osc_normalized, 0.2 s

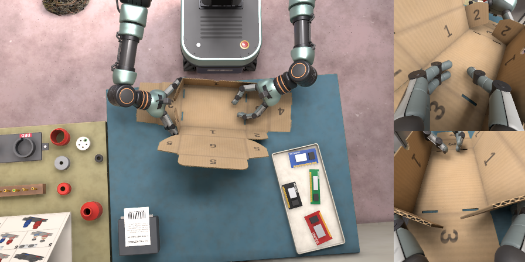R 617 -166 875, 6 80 -60, 100 -8 0, 126, tips 0 -102 125, 12 100 130, -12 99 131. L 613 16 888, 33 -77 -54, -89 -45 9, 29, tips 0 23 146, 12 -21 146, -12 -24 147. Base. Camera 887 -125 2161, -15 0 -99, 0 100 0

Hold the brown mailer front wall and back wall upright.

[-0.017, -0.009, 0.011, 0.000, 0.000, 0.000, -1.00, 0.000, -0.002, -0.007, 0.000, 0.052, -0.037, 0.000, -0.041, 0.022, 0.002, 0.000, -0.001, 0.000, 0.000, 0.000, 0.60, 0.000, 0.000, 0.000, 0.000, 0.000, 0.000, 0.000, 0.007, -0.002, 0.000, 0.000, 0.000]
